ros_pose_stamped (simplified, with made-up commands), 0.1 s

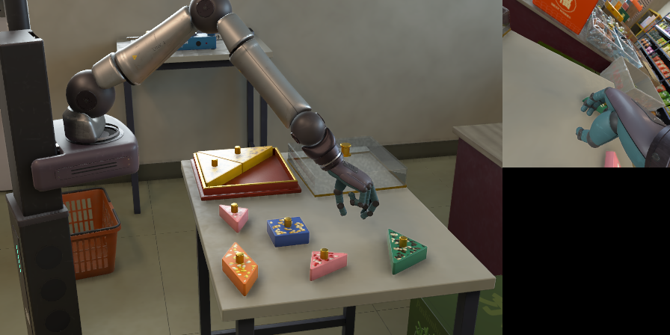R 553 -410 69, 0 -1 -100, 81 -59 0, 31, tips 15 24 124, 24 70 125, 6 70 125, -10 40 66, -21 39 60. Base. Camera -332 -1574 792, 43 82 -39, 88 -47 0
pose: {position: {x: 0.5532, y: -0.4101, z: 0.0693}, orientation: {x: 0.892, y: 0.452, z: -0.003, w: 0.002}}
gripper: {position: 0.0315}
thumb: {thumb_x: 0.0152, thumb_y: 0.0239, thumb_z: 0.1241}
index: {index_x: 0.0237, index_y: 0.0703, index_z: 0.1255}
middle: {middle_x: 0.0059, middle_y: 0.0703, middle_z: 0.1250}
ring: {ring_x: -0.0097, ring_y: 0.0404, ring_z: 0.0659}
little: {little_x: -0.0209, little_y: 0.0392, little_z: 0.0596}
base: {forward: 0.0000, left: 0.0000, turn_left: 0.000}

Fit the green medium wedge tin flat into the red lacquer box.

pose: {position: {x: 0.5738, y: -0.4715, z: 0.0753}, orientation: {x: 0.928, y: 0.373, z: 0.000, w: -0.001}}
gripper: {position: 0.0314}
thumb: {thumb_x: 0.0153, thumb_y: 0.0238, thumb_z: 0.1241}
index: {index_x: 0.0237, index_y: 0.0701, index_z: 0.1254}
middle: {middle_x: 0.0059, middle_y: 0.0703, middle_z: 0.1251}
little: {little_x: -0.0212, little_y: 0.0392, little_z: 0.0589}
base: {forward: 0.0000, left: 0.0001, turn_left: 0.000}
